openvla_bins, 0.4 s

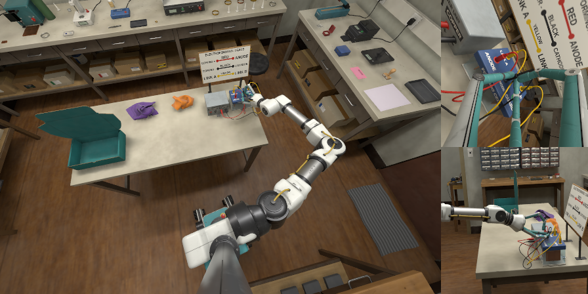R 158 -372 1110, -40 -54 74, 67 -73 -17, 9, tips 0 -7 199, 12 7 167, -7 10 200. Base. Camera 1820, 0 -40 -92

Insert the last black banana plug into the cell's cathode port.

129 130 128 142 121 131 0 128 128 128 128 128 128 128 128 128 128 128 128
